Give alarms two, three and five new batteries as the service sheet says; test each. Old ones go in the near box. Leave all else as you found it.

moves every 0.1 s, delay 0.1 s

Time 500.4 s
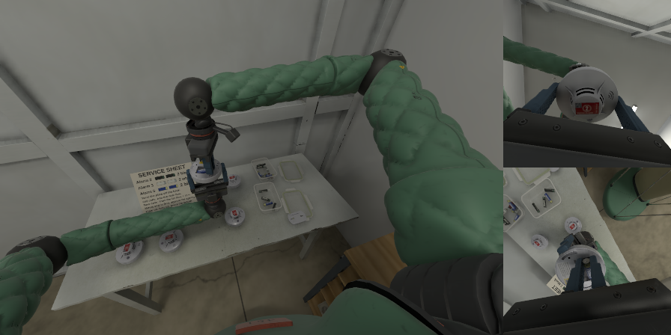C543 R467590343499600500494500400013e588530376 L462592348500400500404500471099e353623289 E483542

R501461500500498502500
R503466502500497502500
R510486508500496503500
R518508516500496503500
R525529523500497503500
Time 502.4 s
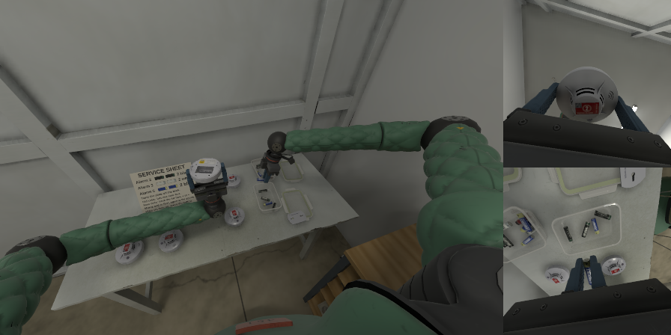C543 R517654391481598495519499402013e642566350 L462592349500400500404500471099e352623289 E483542

R509548508e491520504
R503545502e487518507
R499536499
R498529498
R499520499
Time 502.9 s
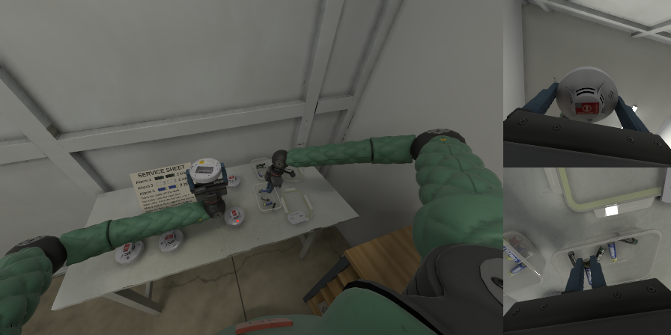C543 R522680395480598495520499402013e639576350 L462592348500400500404500471099e352623289 E483542

R500513499
R500506499
hold
hold
hold
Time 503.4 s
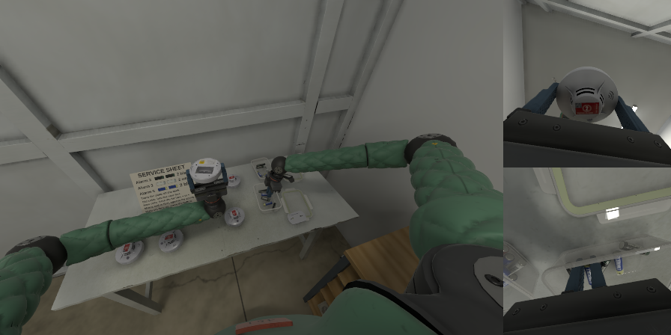C543 R522687395480598496520500402013e638580351 L462592348500400500404500471099e352623289 E483542

hold
hold
R498498499
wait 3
R500498499500499500513
hold
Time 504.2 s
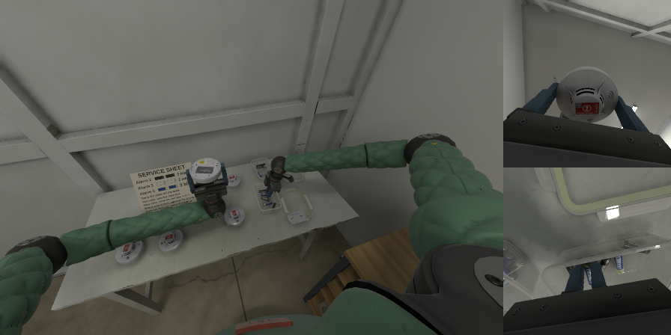C543 R521687395480598496520500402013e638580351 L462592349500400500404500471099e353623289 E483542

R499498499500500500500
hold
R500496499
R500491499
R499482498
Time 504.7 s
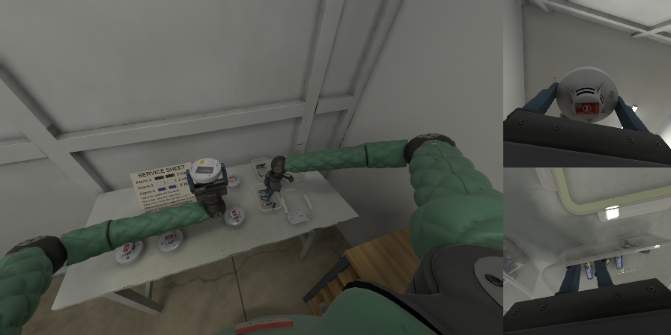C543 R522687395480598495521500402026e638579351 L462592349500400500404500471099e353623289 E483542

R499471498
R499462504500499499500e499485504
R499455513500498498500e496481507
R497457528501497496500e487484513
R495465547502496493500e473489522
